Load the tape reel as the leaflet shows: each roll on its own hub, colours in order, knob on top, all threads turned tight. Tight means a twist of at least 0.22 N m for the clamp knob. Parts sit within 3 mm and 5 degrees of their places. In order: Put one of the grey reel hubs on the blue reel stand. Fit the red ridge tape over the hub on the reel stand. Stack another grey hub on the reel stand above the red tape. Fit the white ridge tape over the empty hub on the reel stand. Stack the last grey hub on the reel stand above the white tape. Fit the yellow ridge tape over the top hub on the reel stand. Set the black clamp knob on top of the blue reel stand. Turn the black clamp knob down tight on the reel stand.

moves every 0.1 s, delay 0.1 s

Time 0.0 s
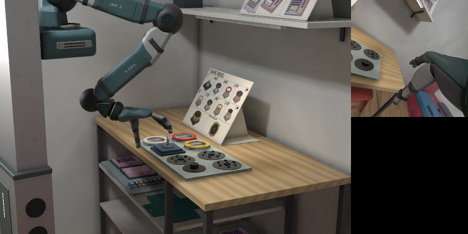C514 R481625679547588503588453497096t515488623i521606624m504606625e493529675

hold
Rm500498500
Ri498500500m500481499
Ri496500500m500456485
Ri495500500m501444462
Rm502457456
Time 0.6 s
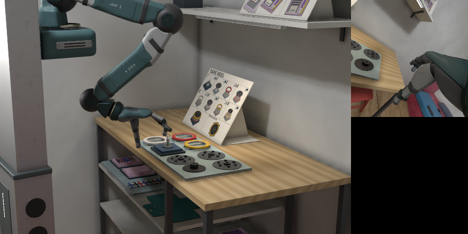C514 R481625679547588503588453497087t515488623i519605624m504574618e493529675

Ri498500500m502480467
Rm501495486
Rm501498493
Rt500501500i499499500m500500495
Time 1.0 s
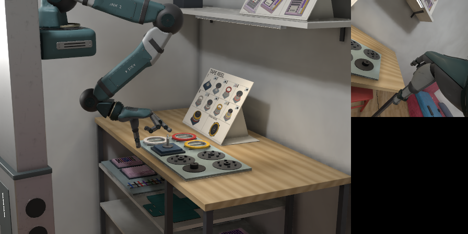C514 R481625679547588503588453497072t515488623i516605624m506543578e493529675

R503502506501498501500t500511501i499489501
R507505517503495501500t500514501
R511507527506493503500t500514499i500485496
R514509535509493505500t500512493i500487489
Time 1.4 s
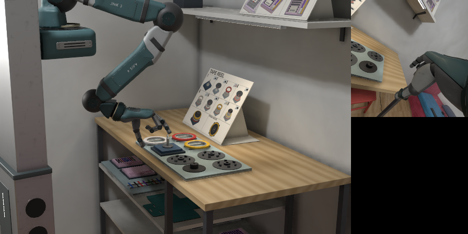C514 R483627683546589508589454500055t515499624i515595625m506543574e493528678

R516511540512493507500t500513486i501486483
R517512544514495508500t500511484i501489486
R518512545515496510500t501511488i501490493
R518512545514498511500t501512494i501490498
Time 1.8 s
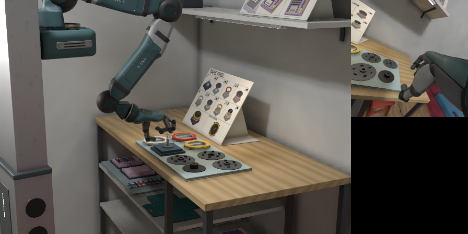C514 R490633704533589530594466499029t516516608i516575608m506543574e491521698

R518511545514499512500i500495500
R518512545513501513500t501503500i501495500
R518513545512501513500
R518513546511502512500t500499500
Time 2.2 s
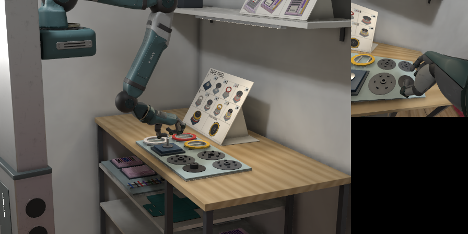C514 R497637721519587545598482494017t517524607i517569608m506543574e488516707

R517517543509502511500t500502500
R515524538507502510500t500503500
R510530527505502507500t500501499i500498499
R506533516503501503500i499500500
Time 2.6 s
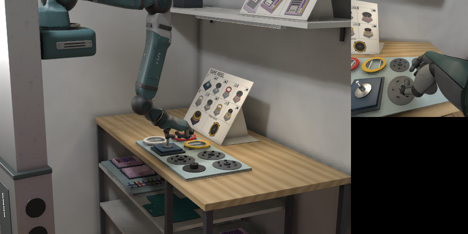C514 R503646739507583556599498490015t517525607i518567608m506543574e484517717

R503531507501500501500t500501500
R501527502i500501500
R500521499
R500516498
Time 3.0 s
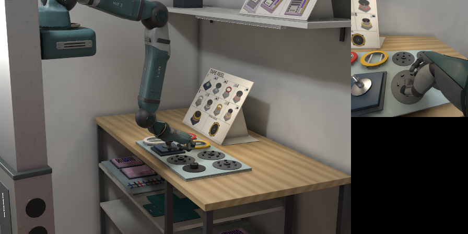C514 R504659743506582557599500490015t517526607i517567608m506543574e481529718

R501509499
hold
R500500499
hold
hold
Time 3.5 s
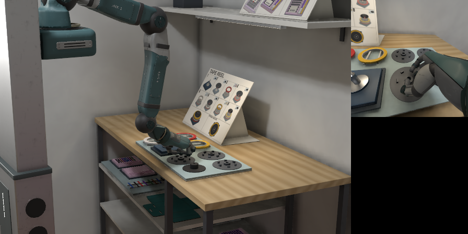C514 R504662742506582557599500490014t517526607i517568607m506543574e480533717

R500500500
R500501500
R500504499
R500506499
R500506499
R500505499
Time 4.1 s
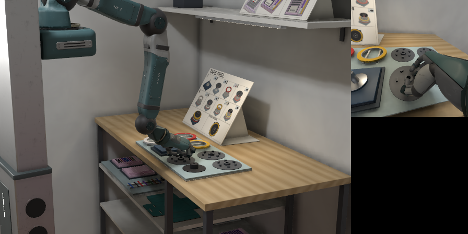C514 R504664742506582557599500490014t517526607i517568607m506543574e480535717

R500505499
R500504500
R500502500
hold
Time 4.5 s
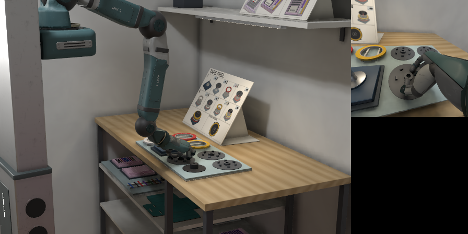C514 R504666742506582557599500489014t517526606i517568607m506543574e479537716

hold
R501502500
R501503500
hold
R501503499
hold
Rt498499501
Ri500500501
Rt499504501i500496501
Rt499505500
Ri500495500
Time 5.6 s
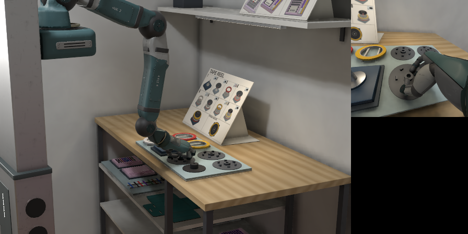C514 R504666742506582557599500489014t518527606i517567608m506543574e479537716

Rt499501500i501494500
Rt499499500
Rt499500499i500499499
Rt499505498i500497498m500500499
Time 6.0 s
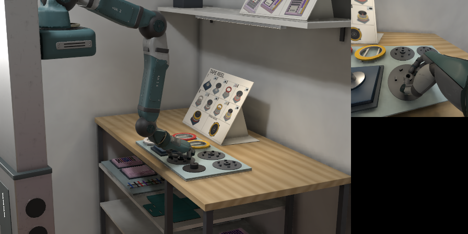C514 R505666742507582557599499489011t519527607i518562608m506543574e480537716

Rt499509496i501494496m500500497
Rt499511495i501491495
Rm500500497
Rt500511495i502489495m500500497
Rm500500497
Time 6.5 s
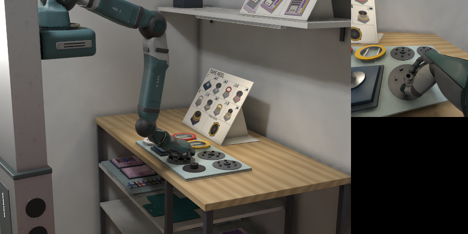C514 R505666742507582557599499489010t519528607i518563608m506543571e479537716

hold
Rm500500497
hold
R499499501
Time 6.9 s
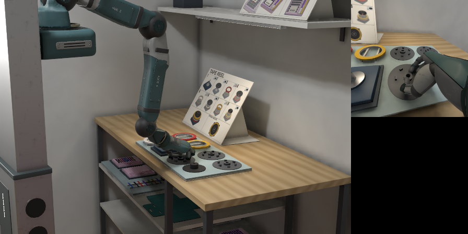C514 R505666741507582557599499489010t519528607i518563608m506543567e479537716

R499492501m500500497
R500482501t500509496i501490496
R500474500t500506497i501493497
R499468502t500505497i500494497m500501498
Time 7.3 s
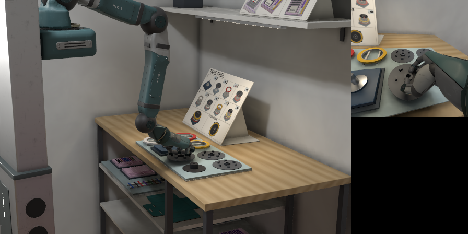C514 R504659742506582557599500489010t518529607i518563609m506544564e481530717

R497463506500498500500
R493465516500496500500
R488474528500492500500t500506497i501493497m500501500
R483486536500490500500t500508496i501492496
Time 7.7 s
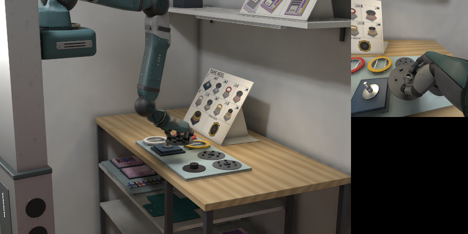C514 R502646746504582557600500494011t518529607i518563609m506545563e482519720

R482494538500490500500i502491496
R483499536500491500500t501510495i502490495
R485501531501492500500t500506497i501493497
R488503526501493500500t501505497i501494497
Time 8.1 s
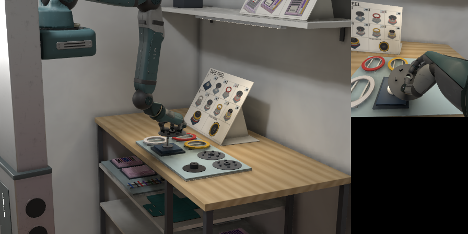C514 R495644761496582557600499508011t518529607i518563609m506545563e475515730

R490505521500495500500
R493507515500496500500
R496509508
R498507503
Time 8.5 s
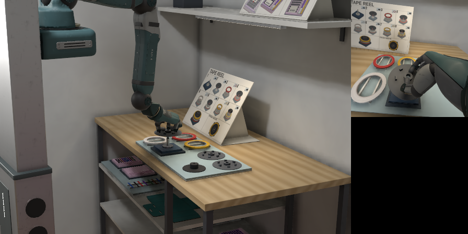C514 R492647769493582557599499515011t519529607i518563609m506545563e470518735

hold
hold
hold
R501500501500499499500
R501501501499498499500
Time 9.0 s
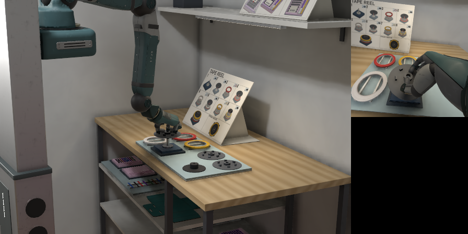C514 R491648769492582557599499515011t519529607i518563609m506545563e470519735

R500503501498498499500
R500504501
R500505500
R500505500
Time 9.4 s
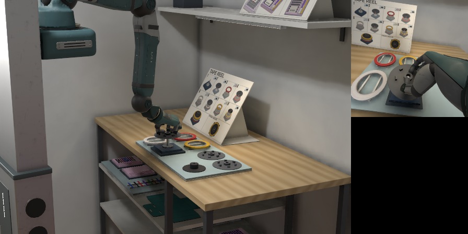C514 R491649770492583555599498517011t519529607i518563609m506545563e469520735

R500505500
R500505499
R500505499
R500505500
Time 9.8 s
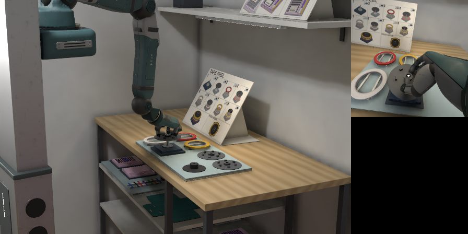C514 R491652770492583555599498517011t519529607i518563609m506545563e469522735

R500505500
R500505500
R500506500
R500506500
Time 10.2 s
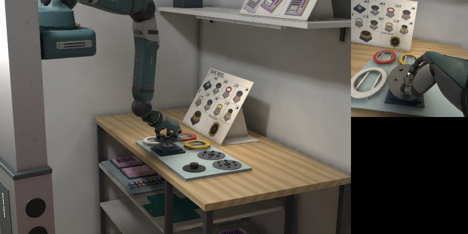C514 R491653770492583555599498517011t519529607i518564608m506545563e469524735

R500505499
R500505499
R500505500
R500505500
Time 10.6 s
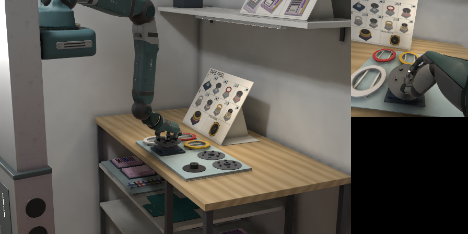C514 R491656770492583555599498517011t519529607i518564608m506545563e469527734

R500505500
R500505500
R500505500
R500505499
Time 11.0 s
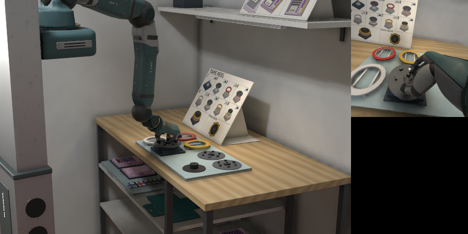C514 R491658770492583555599498517011t519529607i518564608m506545563e468529734

R500504500
R500502500
hold
hold
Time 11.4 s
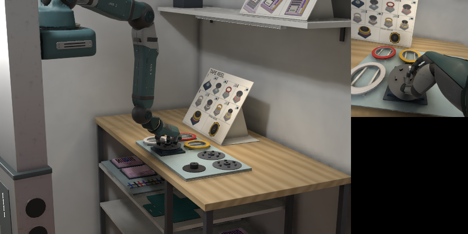C514 R491660770492583555599498517011t519529607i518564608m506545563e468530734

Rt500502499i500497499
R500498500t499500500i500499500
R500493500t500498500i500502500
R500486500t500495501i500505500
R500477500t500496500i500506499m500500501
R500471500t499497499m500499505
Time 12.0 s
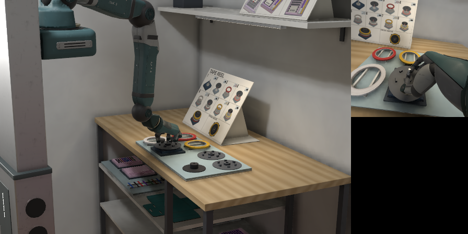C514 R491656770492583555599498517015t518526607i518567609m506545563e469524734

R500470500t499500499m500498507
R500473500i499500500m500498508
R500484501m500500506
R500494501m500500504
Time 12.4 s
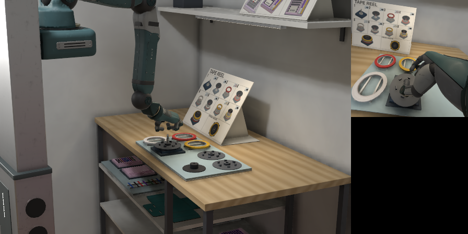C514 R491645769492583555599498517017t518525606i517570608m506543570e470515735

hold
Rm500500502
Rm500500501
Rt500496505i499508504m500501505
Rt500479514i499527508m499512523
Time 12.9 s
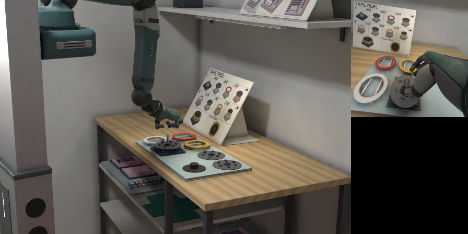C514 R491643770492583555599498517017t518525607i517569608m506543574e470514735

Rt500459512i501542506m498546540
Rt497449499i503549496m498577531
Rt497459488i505534492m499576510
Rt496476487i503519492
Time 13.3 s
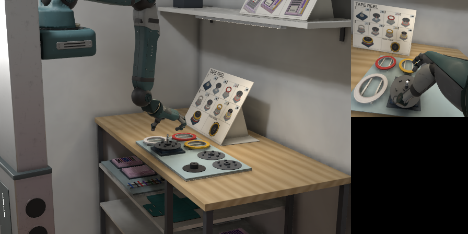C514 R491643770492583555599498517096t516480618i518618613m504598617e470514735

Rt500491492i503507496
Rt500497496
R500500501t501502502i501494505m500494505
R504500509501500500500t500512509i500488510m500488510
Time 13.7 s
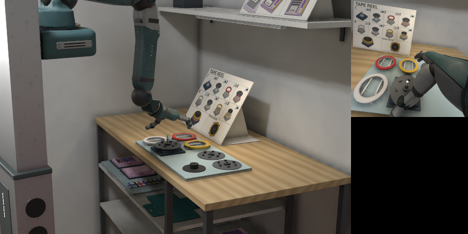C514 R491643770492583555599498517096t515465607i521629608m504629609e470514735

R508500519502499500500i500488510
R512500528504499499500t500511507i500492506m500490508
R514500533505500499500t500506504i500494504m500495504
R516501537506500499500t500504502m500496502
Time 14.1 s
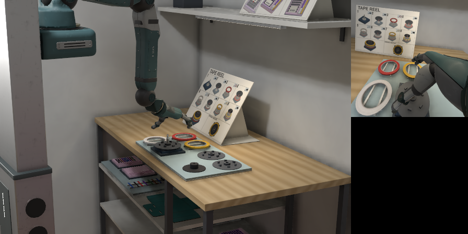C514 R496643781492580559598496517096t515478617i521616618m504616620e468516737

R517501541508500499500t500497499i500496502m500499500
R518500542509501499500t500499498i500493502m500496501
R518501541508501499500t500497499i500499500m500500501
R517505538507500499500t500503501
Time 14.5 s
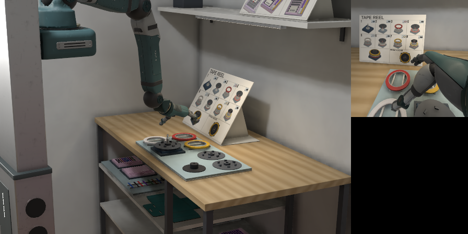C514 R503643797494574567598494517096t515477617i521610621m504614621e465522739

R515511533506500499500t500506502i500498501m500499500
R511518524505500500500t500502501i500502500m500500499
R508523515503501500500
R505523506i500503499m500501500
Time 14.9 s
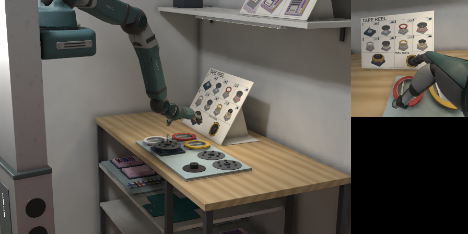C514 R508649810494569573598492516096t515481619i521612621m504613621e461535738

R502521501
R501517499
R501512499
R501506499
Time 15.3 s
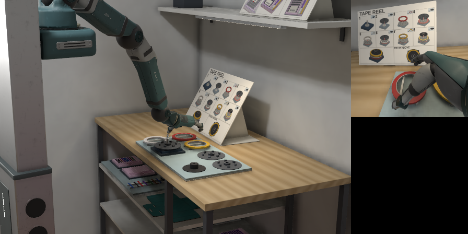C514 R509657812494568573598492516096t515480618i521614620m504614621e458549734

R500502499
hold
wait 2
R500502499
R500504499
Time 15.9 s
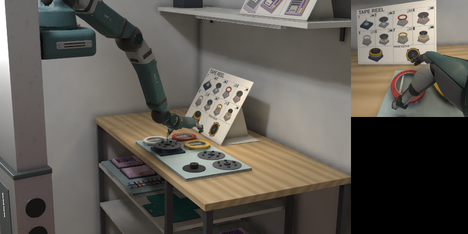C514 R509658811494568573598492516096t515480618i521614620m504614621e457550733

R500505500
R500505500
R500505499
R501504499
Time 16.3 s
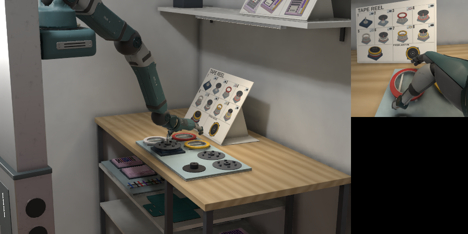C514 R509660811494568573598492515096t515480618i521614620m504614621e456553732

R500505499
R500505500
hold
R500501500
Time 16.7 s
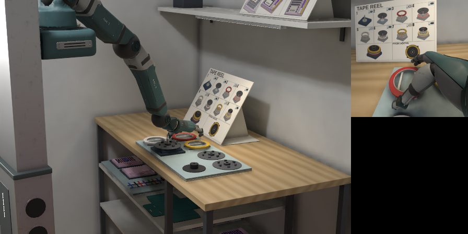C514 R509662811494568573598492515096t515480618i521614620m504614621e455556731

hold
hold
Rm500494503
Rt500508504m500490503
Rt501513505m500490502
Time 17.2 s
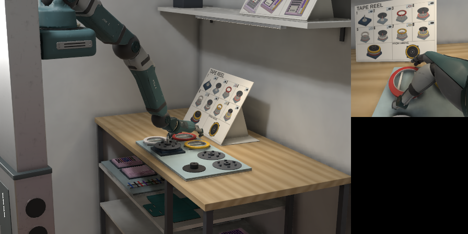C514 R509662811494568573598492515096t515480618i521614620m504613621e455556730

Rt501506503m500489502
Rt501503501m500491502
Rt500498500m500490502
Rt499500500m500489501
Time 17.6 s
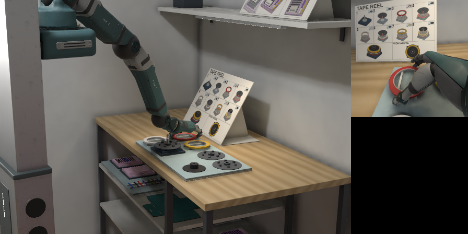C514 R509662811494568573598492515096t516485622i521614620m504602625e455556730

R500500500500500500500t499504501m500489500
Rt500507502
hold
Rt499505501
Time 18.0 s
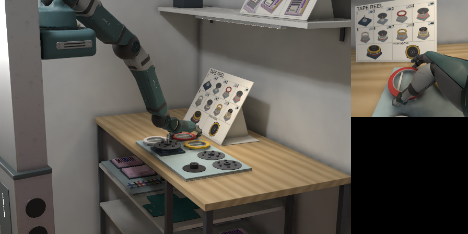C514 R509662811494568573598491516096t516485622i521614620m504600625e455556730

hold
R500499500
R500492500
R500484500
R500474500
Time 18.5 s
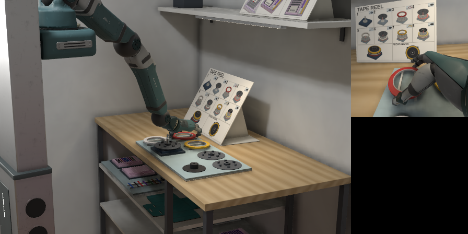C514 R509660811494568573598491515096t516486622i521614620m504601625e456554731

R499468497
R495464488
R490466477500501500500
R485478466500502500500
